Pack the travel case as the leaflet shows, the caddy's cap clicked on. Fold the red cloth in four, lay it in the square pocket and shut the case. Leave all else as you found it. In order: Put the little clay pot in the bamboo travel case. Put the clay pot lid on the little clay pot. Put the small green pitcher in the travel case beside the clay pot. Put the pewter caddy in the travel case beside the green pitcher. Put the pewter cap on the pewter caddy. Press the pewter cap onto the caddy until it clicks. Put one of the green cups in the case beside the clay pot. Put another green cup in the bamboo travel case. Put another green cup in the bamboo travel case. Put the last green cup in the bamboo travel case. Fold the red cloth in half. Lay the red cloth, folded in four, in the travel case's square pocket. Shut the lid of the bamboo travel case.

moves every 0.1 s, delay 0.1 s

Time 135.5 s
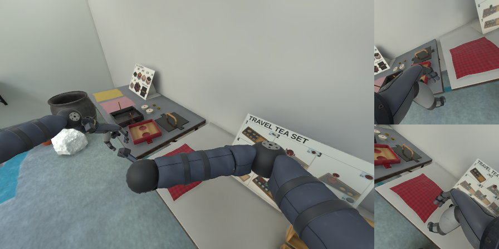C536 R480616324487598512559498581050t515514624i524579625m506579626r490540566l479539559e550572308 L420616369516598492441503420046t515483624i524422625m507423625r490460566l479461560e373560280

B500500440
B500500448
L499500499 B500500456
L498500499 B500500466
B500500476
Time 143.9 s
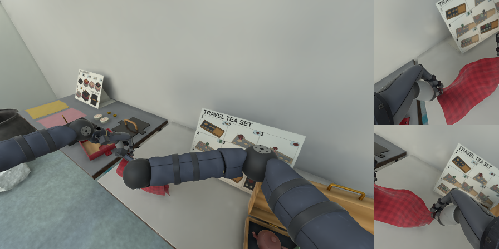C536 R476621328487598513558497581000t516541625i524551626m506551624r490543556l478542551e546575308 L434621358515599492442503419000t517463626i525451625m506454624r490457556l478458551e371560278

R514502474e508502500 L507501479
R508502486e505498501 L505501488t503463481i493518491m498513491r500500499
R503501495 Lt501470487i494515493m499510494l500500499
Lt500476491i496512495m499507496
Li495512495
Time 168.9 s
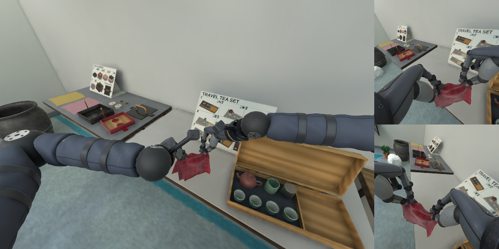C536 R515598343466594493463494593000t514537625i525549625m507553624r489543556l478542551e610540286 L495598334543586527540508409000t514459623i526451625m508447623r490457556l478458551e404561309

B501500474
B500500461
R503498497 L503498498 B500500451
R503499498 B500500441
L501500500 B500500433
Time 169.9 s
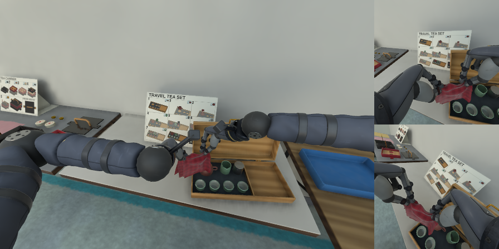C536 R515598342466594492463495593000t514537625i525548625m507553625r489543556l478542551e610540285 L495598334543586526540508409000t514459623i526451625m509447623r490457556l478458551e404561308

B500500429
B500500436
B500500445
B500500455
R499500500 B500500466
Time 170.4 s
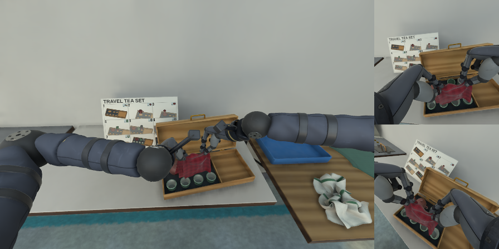C536 R515598342466594492463494593000t513537625i525548625m507553625r489543556l478542551e610540285 L495598334543586526540508409000t513459623i525451625m508446623r490457556l478458551e404561308

L498500500 B500500479
R498500500 B500500491
L497500500
hold
hold
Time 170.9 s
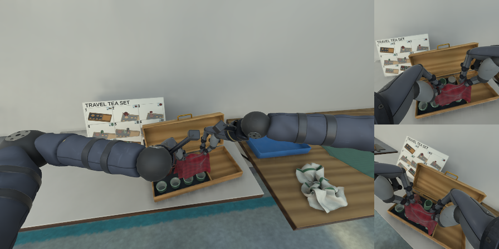C536 R515598342466594492463494593000t513537625i525548625m508553625r489543556l478542551e610540285 L495598334543586526540508409000t513459623i525451625m508446624r490457556l478458551e404561308

hold
hold
R500500500 L500500500
hold
hold
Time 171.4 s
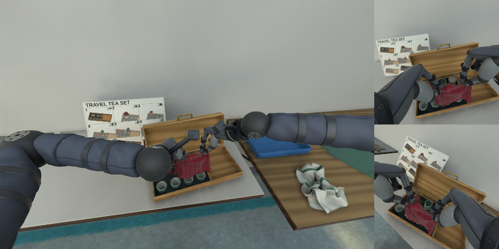C536 R515598342466594492463494593000t513537625i525548625m508553625r489543556l478542551e610540285 L495598334543586526540508409000t513459623i525451625m508446624r490457556l478458551e404562308

hold
hold
R511505498500500501500 L510504498499500501500
R523510495499501503500 L522510496499501502500
R536516493499502505500 L535516494498502504500
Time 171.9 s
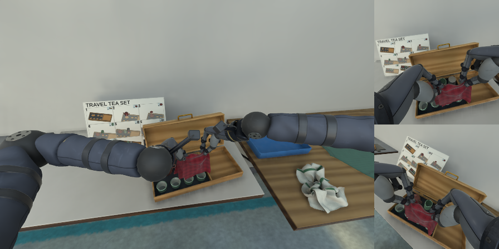C536 R516599342466594492463494593000t513537625i525548625m508553625r489543556l478542551e612541284 L496599334543587526540507409000t513459623i525451625m508446624r490457556l478458551e406562309

R545520492499502506500 L544519493497502505500e548505517
R550523490498502506500e530517462 L548521491497503506500
R551523489498503506500e528515459 L549521491497503506500
R550524489499503506500 L549523491497502506500
R550525490499502506500 L549524492497502505500
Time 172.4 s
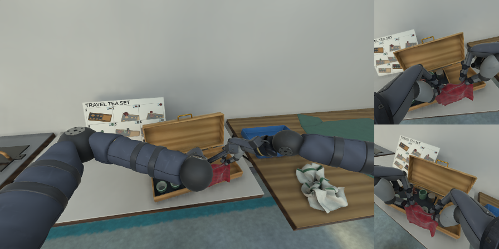C536 R538609337456590492467493594000t513537625i525548625m507553625r489543556l478542551e626550266 L518609330536591520535506407000t513459623i525451625m508446624r490457556l478458551e431566316

R550527492498502506500 L549526493497503505500
R547529495499502506500 L545528497497503506500e547520493
R533535504499502506500 L532534506497503506500e532534489
R518538514499502506500 L516539516497503505500e515538488
R502534523499502504500 L501535525498502503500e499527492
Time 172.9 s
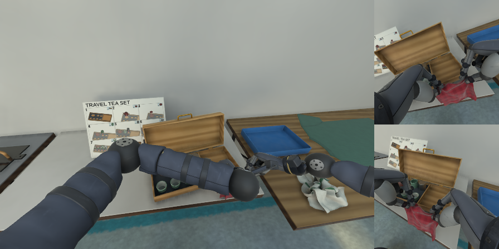C536 R562624334446584492473492596000t513537625i525548625m507553625r489543556l478542551e632560251 L541624328526596513530505405000t513459623i525451625m508446624r490457556l478458551e456576314

R493527528500501502500 L492527530e491522494
R490519530 L488520532e487516497
R490514531 L488516532
R490511533 L488512534
R490510533 L487510535
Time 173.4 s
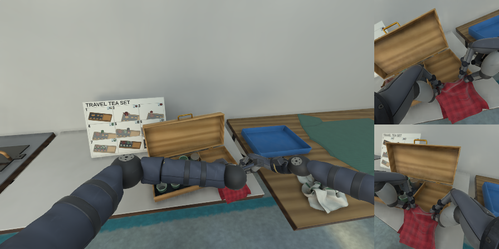C536 R560638348442581492474491596000t513537625i525548625m507553625r489543556l478542551e627570264 L540637342524597511529504404000t513459623i525451625m508446624r490457556l478458551e455586311

R489508534e479509529 L487508536
R489506535e477507530 L487507536
R489504535 L487506537
R490505534 L486505537
R490507534 L487506536e500495502
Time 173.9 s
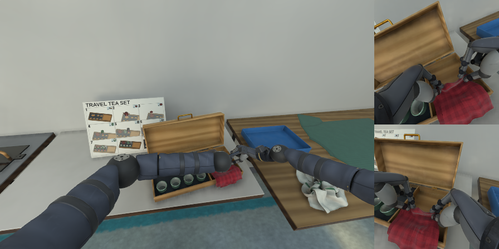C536 R555642367442581492474491596000t513537625i525548625m507553625r489543556l478542551e615576279 L535642360524596511528504404000t513459623i525451625m508446624r490457556l478458551e452586311

R490508533 L487508535
R491508530 L488508531
R493507524 L490507526
R496504514 L494503515
hold
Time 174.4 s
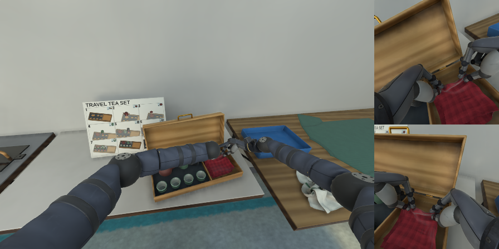C536 R550646383442581492474491596000t513537625i525548625m507553625r489543556l478542551e599583291 L530646376524596511529504404000t513459623i525451625m508446624r490457556l478458551e454586311

L498499501
R501499499
hold
Rm497483490 Lt507464480
Rt506530486i496490495m498490494r500499502l500499501 Lt505475488i495511495m497509495r500501502l500501501
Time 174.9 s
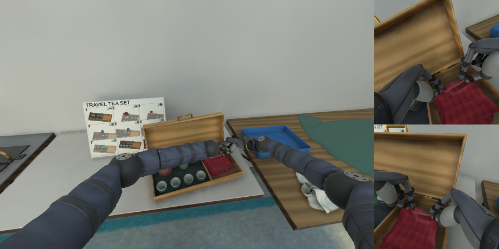C536 R550647384442581492475491596000t513537625i525548625m507553625r489543556l478542551e598583292 L529646378524596511529504404000t513459623i525451625m508446624r490457556l478458551e453586311

Rt503507496i500508501m499504499r501496504l501499503 Lt503497497i499495499m498496499r500501503l501501503
Rt502490499i500517501m499514500r500498508l501498507 Lt502514501i499482500m499487501r500502508l501502507
Rt502486500i498519500m499514500r500499507l501498506 Lt502518502i499481501m499486502r500501505l501501505
Rt500483502i498517499m499512501r500500505 Lt501519502i499483499m499487502
Rt500492501i499507499m500505501l500499502 Lt500508501i499493500m499495501r500500502l500500502
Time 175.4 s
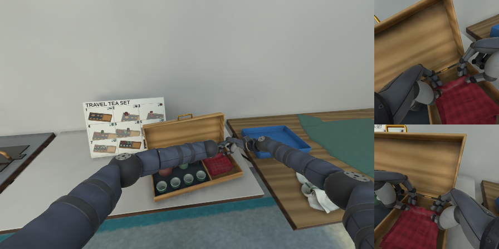C536 R550647384442581493475491596016t515532623i525562626m506564625r490540563l479540557e598583292 L529646378524596511529504404016t515468624i525437625m507436624r490459562l479460556e453586311

Rt500498500m500501500r500500502l500500502 Lt500501500i499499499m500499500
Rt500501500i500498500r500500501 Lm500502500r500500502
Rm500499500 Li500501500r500500502l500500501
Lm500501500
Lr500501501
Lr500501501
Ll501501501
R500499500 L500499500
R500494500 L500493500
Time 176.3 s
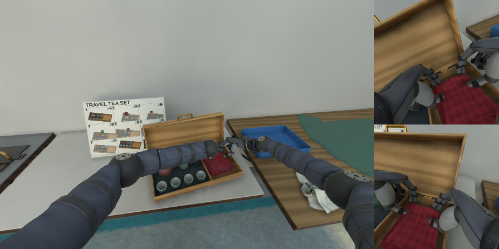C536 R550646384442581492475491596028t515525624i523568625m506568625r490540566l478539560e598583292 L529646378524596511529504404028t515475624i524431625m506432625r490460566l478461559e453586311

R500488500 L500485500
R500482500 L500476500
R500476499 L498470498500500501500e493484506
R498470499500500499500 L488468493e482481508
R493465498501500498500 L477469487499500502500e469484506
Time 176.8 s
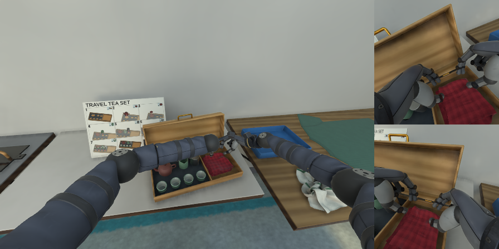C536 R550639384442581493475491596028t515525624i523568625m506568625r490540566l478539560e601579291 L528637378524596511529504404028t515475624i524431625m506432625r490460566l479461560e451581313

R483466495502500495500 L465474481498500502500e460489504
R473469492502501493500 L458479476498500503500e455490501
R467471491503501492500e500462505 L454482474498500503500
R467471493503500492500e493460508 L453482474498500503500e472494499
R468471495503500492500e485455510 L453482474498500504500e455490492
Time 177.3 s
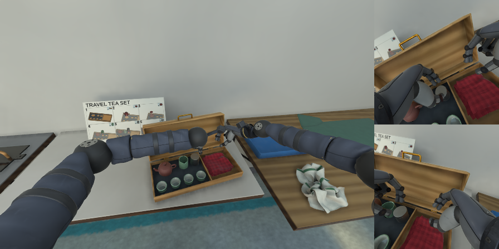C536 R540623382450587496475490596028t515525624i523568625m506568625r490540566l478539560e605562292 L510624368520598510529504404028t515475624i524431625m506432625r490460566l479461560e431575315

R469470498503501492500e478451511 L454483474498501503500e453488489
R469470501503501492500e472453511 L453483474498501503500e455487487
R469469503503501492500e470461509 L453483474497500503500e458488483
R470470506503501492500e471470508 L453483474497500504500e458488481
R471471508503501492500e472479508 L454484474498500504500e459488479
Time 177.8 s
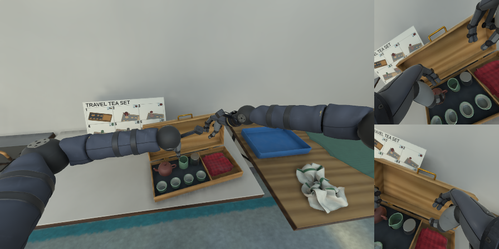C536 R524607381464593501474488596028t515525624i523568625m506568625r490540566l478539560e593538297 L486614355514599507528503404028t515475624i524431625m506432625r490460566l479461560e407569309

R472470511503500492500e472486508 L455483474498500503500e460488475
R473470514503500492500 L454484474498500503500e462489472
R473471517503501492500 L454484474498500504500e462489469
R473471519503501492500e465496509 L453484474498500504500e463488465
R476472522503501491500e465504509 L454485474498500503500e464488461
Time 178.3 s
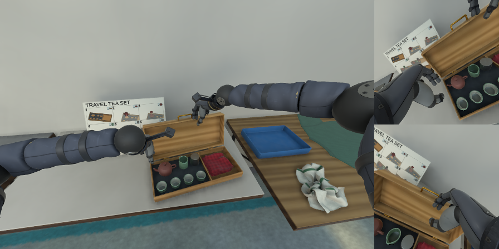C536 R510592388478597507473487595028t515525624i523568625m506568625r490540566l478539560e577530302 L461606341508600504528502404028t515475624i524431625m506432625r490460566l479461560e385563295

R478474524503501491500 L454486474498500503500
R478476527504501492500 L454487474498500503500
R479482527504500493500 L455490474498500503500
R486500520503500495500e465522507 L463503479498500503500
R493518511502500497500e484526507 L474516486
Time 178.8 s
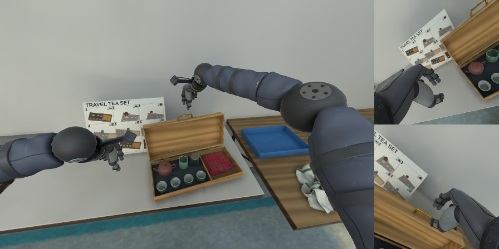C536 R498579402493599512472487595028t515525624i523568625m506568625r490540566l478539560e554534307 L436599327502600502528501404028t515475624i524431625m506432625r490460566l479461560e367558271

R500525506e497522506 L488524493499500502500
R503521503e503516504 L497524498
R502512501e503509503 L501516500
hold
hold
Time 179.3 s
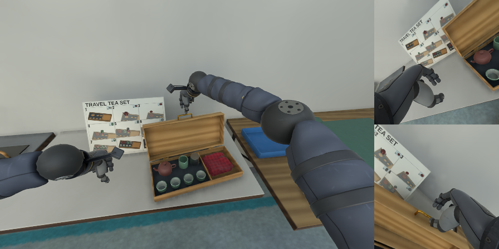C536 R497588405496599513472486595028t515525624i523568625m506568625r490540566l478539560e551543309 L428608323500600500528500404028t515475624i524431625m506432625r490460566l479461560e363560261

L500500499
R501501500t500504500i500497500m500496500
R501507500t500505500i500496500m500495500
R500513500t500505500m500495500e502511502
R500515500t500503499i500499500m500498499e502512502
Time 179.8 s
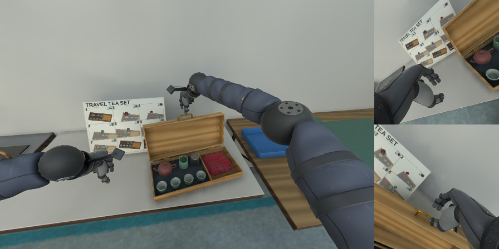C536 R497589405495599514472486595023t515528624i523566625m506566625r490540566l478539560e551544309 L429609323500600500528500404028t515475624i524431625m506432625r490460566l479461560e363560262

R500516500t501514496i499494499m500494498r500500498l501500498e500509502
R500515500t500503499i500499500m500498499r500500499l501500500e501509501
R500514498t501511497i500495498m500494498r500500498l500500498e503507501
R503506492502501500500t501508498i500496499r500500497l500500497
R506498484505501501500t501510497m500495499
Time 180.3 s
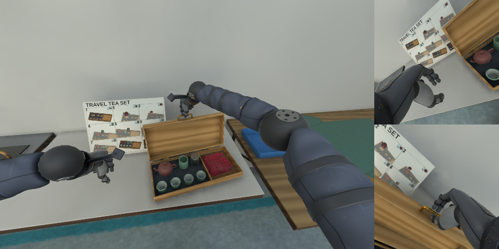C536 R497597405496599513472486595010t515536623i523562625m506560624r490540565l479539559e552549310 L429608323500600500528500404028t515475624i524431625m506432625r490460566l479461560e363560262

R509493473508500502500t499489503i501503502m500504502r500500502l500500502
R512492464510500503500t499486504i501504502m500505502r500500502l500500502
R515494455512500504500t499485504i501504502m500505502r500501503 L500499499500500500500
R515499450513499505500t500496501i500502500m500503501r500500502l500500501 L500499499
R514504448513499505500m500501500r500500501
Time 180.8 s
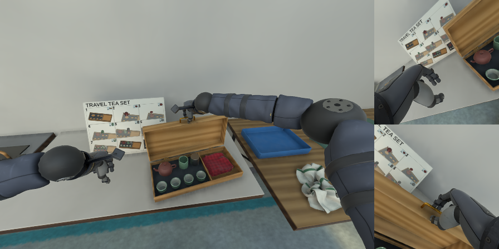C536 R501595390493595529474470592019t515530625i524564626m506564626r490540565l478539559e575540306 L429609323500600500528500404028t515475624i524431625m506432625r490460566l479461560e363560262

R514508449514500505500t500502499i499499499m500499499e544518485
R514513450514500505500m500498499e537526486
R513518451514500505500t500501500e533534486
R513523454514500504500i500499500e527538487
R513528456514500504500e520540487
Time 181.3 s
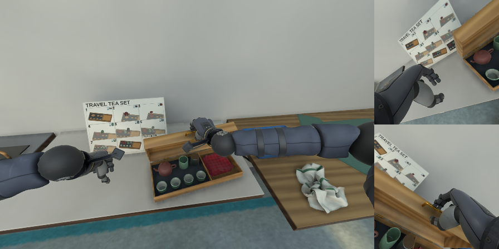C536 R509599365484583553477445580019t515530624i523564625m506564625r490540566l478539559e597551297 L429608323500600500528500404028t515475624i524431625m506432625r490460566l479461560e363560262

R512531459515500504500e516542487
R511535462515500505500e511546486
R510539466514500505500e506547486
R509542469515500504500t500502499e502546486
R507543473515500504500e496544487
